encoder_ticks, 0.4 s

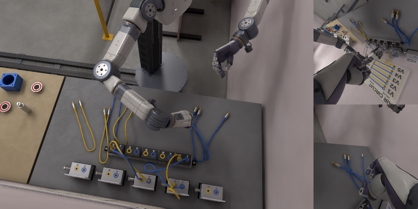R joints 29 73 -19 82 112 -74 -74, 525 -469 140, 22 4 -97, 39 91 13, 11, tips 17 28 106, 18 63 107, 6 44 74, -10 40 66, -21 39 59. L joints 102 10 -99 86 -22 18 5, 539 -250 332, 54 -84 3, 72 48 50, 0, tips 14 -46 122, 22 -51 126, 4 -49 125, -13 -51 122, -28 -53 109. Torso joints 708. Base. Camera 658 -797 1184, -26 29 -92, 76 65 -1
2379,2877,1836,2982,3322,1206,1203,11,17,28,106,18,63,107,6,44,74,-10,40,66,-21,39,59,3204,2159,919,3031,1795,2250,2104,0,14,-46,122,22,-51,126,4,-49,125,-13,-51,122,-28,-53,109,708,0,0,2048

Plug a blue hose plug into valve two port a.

2518,2758,1728,2895,3257,1018,1294,11,18,29,106,18,65,108,6,44,75,-10,40,67,-21,39,60,3203,2160,919,3031,1795,2250,2103,1,19,-68,111,19,-35,119,5,-44,122,-13,-52,122,-27,-53,109,708,0,0,2048
